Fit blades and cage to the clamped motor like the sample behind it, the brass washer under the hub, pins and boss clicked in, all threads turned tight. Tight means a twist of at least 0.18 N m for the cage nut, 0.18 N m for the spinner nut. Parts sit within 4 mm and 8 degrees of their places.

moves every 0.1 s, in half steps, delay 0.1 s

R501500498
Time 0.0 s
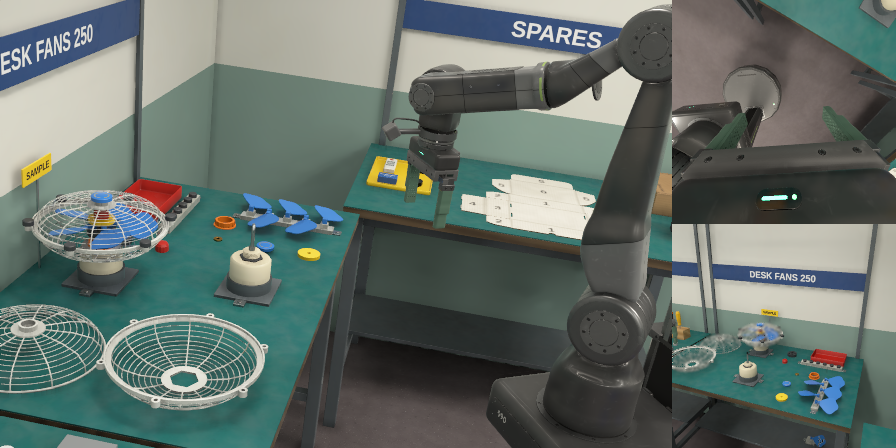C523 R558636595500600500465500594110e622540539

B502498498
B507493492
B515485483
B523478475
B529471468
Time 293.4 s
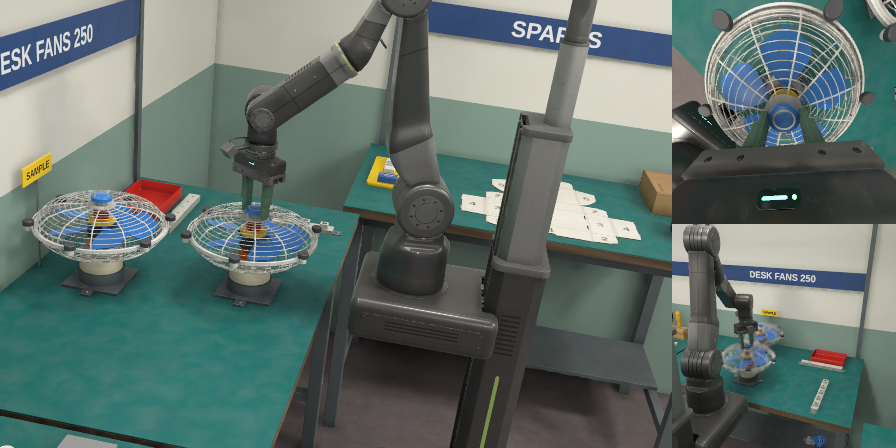C523 R478670655500600500422500563042e539543641

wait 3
R502498501
R502500501
R502502501
hold
hold
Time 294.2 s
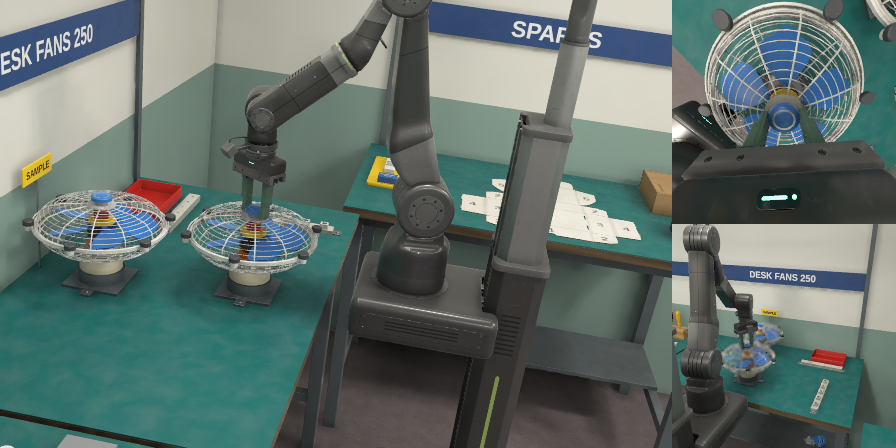C523 R478670655500600500422500563042e539543641

hold
R501498498500500500510
hold
hold
hold
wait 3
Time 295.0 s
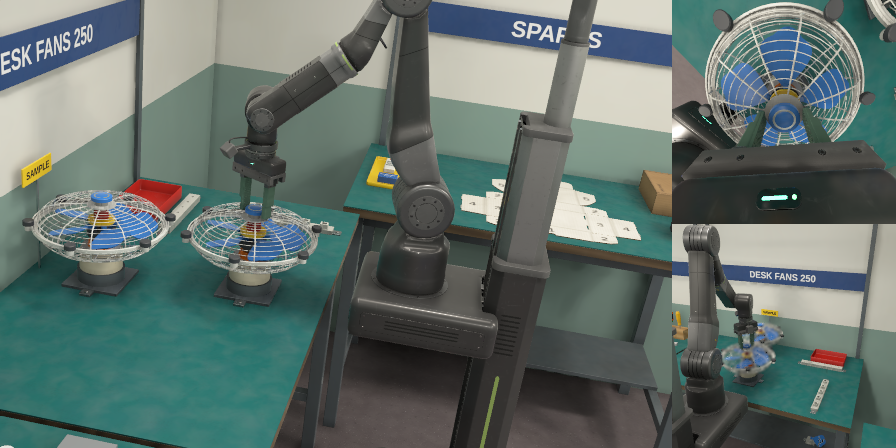C523 R478670655500600500422500563052e539543641

hold
R502478501
R506452501500500500540
R523432498500500500540
R539424493500500500540
R551422492500500500540
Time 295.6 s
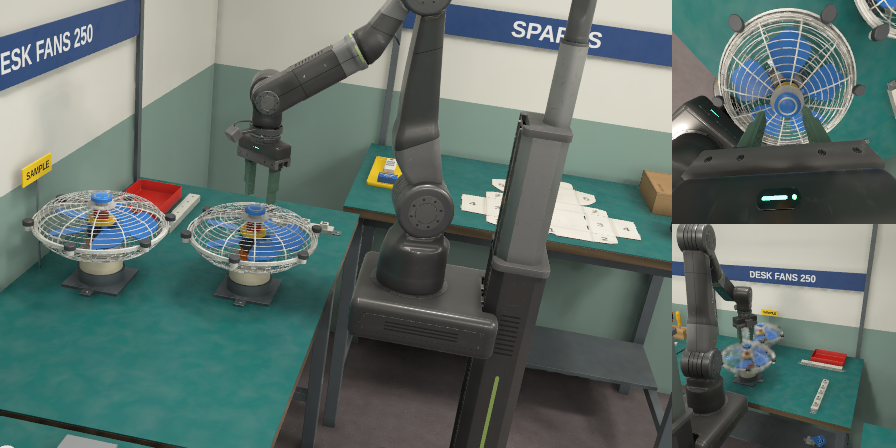C523 R481659654500600500422500563060e548541641

R555424492500500500539
R548438493
R536456495
R517478497
hold
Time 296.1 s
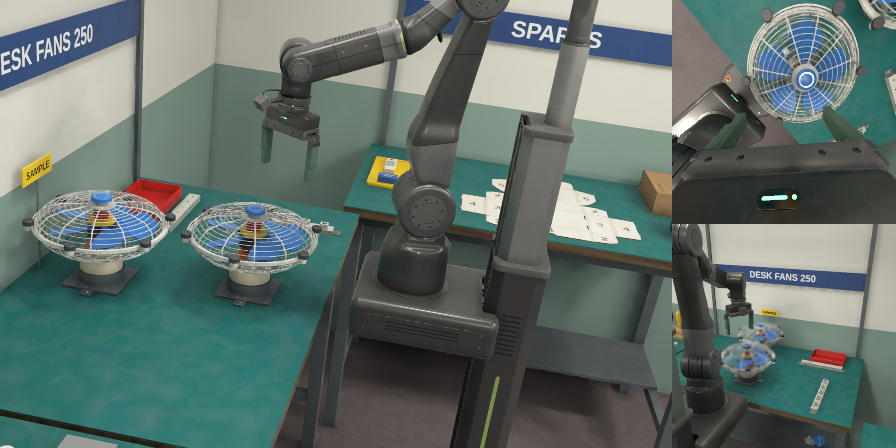C523 R493643652499600500422499563110e573540642

R498500499
hold
hold
hold
hold
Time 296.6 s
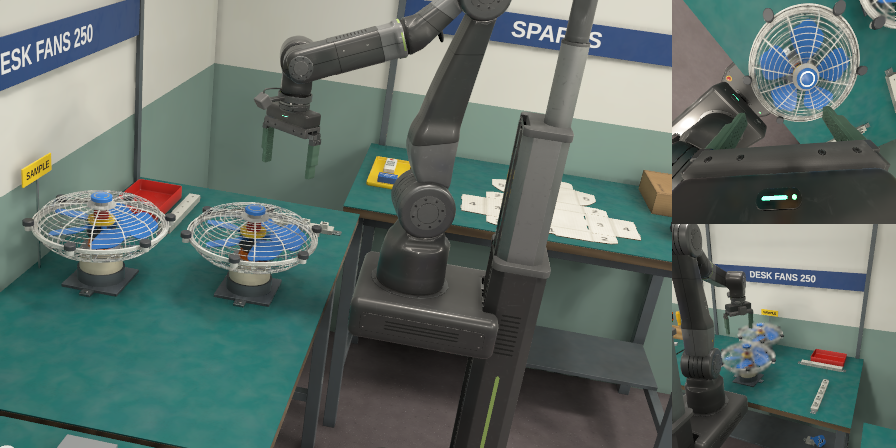C523 R493642652500600500422500563110e574541642

hold
hold
hold
hold
hold
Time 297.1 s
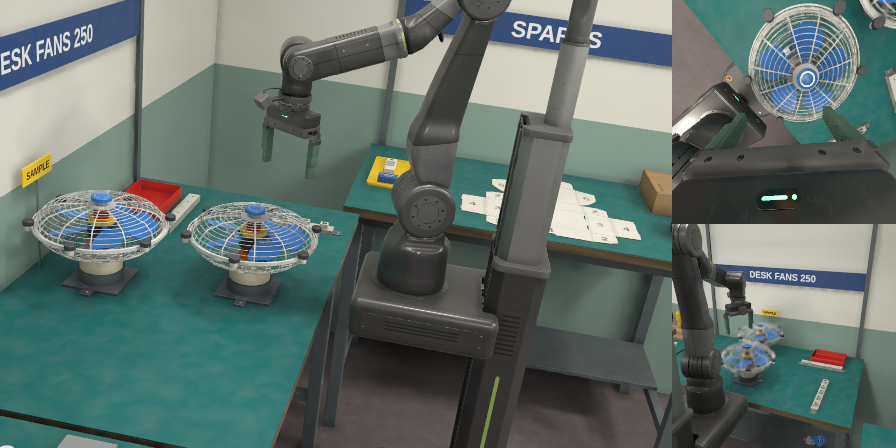C523 R493642652500600500422500563110e574541642

done
